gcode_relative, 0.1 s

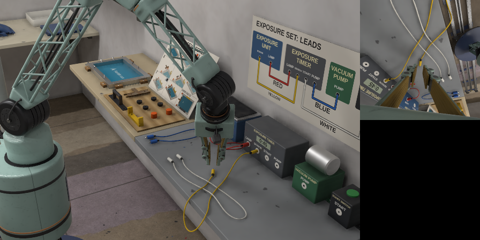R 558 -467 81, 22 32 -92, -82 58 0, 22. Base. Camera -151 -1519 886, 43 78 -46, 88 -48 0

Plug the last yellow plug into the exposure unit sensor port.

G91 G1 X1.2 Y2.9 Z-11.7 A0.0 B0.0 C0.5 S21.8
